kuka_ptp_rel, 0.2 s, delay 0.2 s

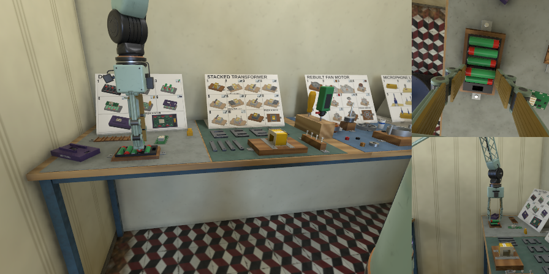R joints -41 52 106 0 22 -49, 606 497 62, 0 0 -100, 100 -1 0, 64. Torso joints 226. Base. Camera -56 375 294, 93 -16 -33, -16 -99 1

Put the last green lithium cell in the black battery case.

PTP_REL {A1 0.00, A2 0.33, A3 -0.03, A4 0.00, A5 -0.30, A6 0.00}
GRIP(58.0)
